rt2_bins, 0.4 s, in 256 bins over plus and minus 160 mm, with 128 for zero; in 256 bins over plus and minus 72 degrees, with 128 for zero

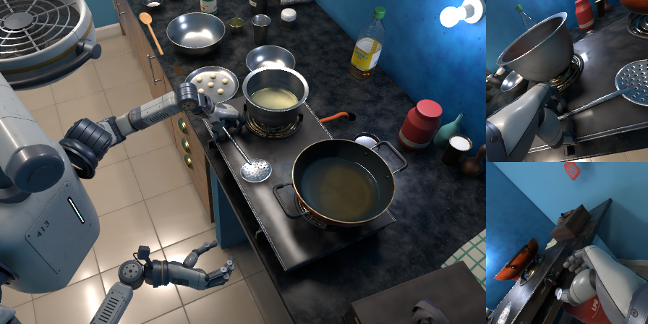R 383 150 75, 41 90 -15, 91 -41 -1, 45, tips 15 17 125, 21 77 125, 4 77 125, -13 77 121, -28 79 109. L 261 523 67, 14 -10 -99, -56 -83 1, 17, tips 16 -24 107, 19 -67 108, 6 -44 66, -10 -42 59, -22 -41 53. Camera 578 -249 1049, -20 57 -80, 94 35 1

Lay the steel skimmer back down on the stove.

0 128 128 128 128 128 128 135 128 128 128 128 128 128 128 128 128 128 128 128 128 128 128 128 128 133 128 128 128 215 129 125 128 127 130 128 128 127 131 128 128 132 128 129 132
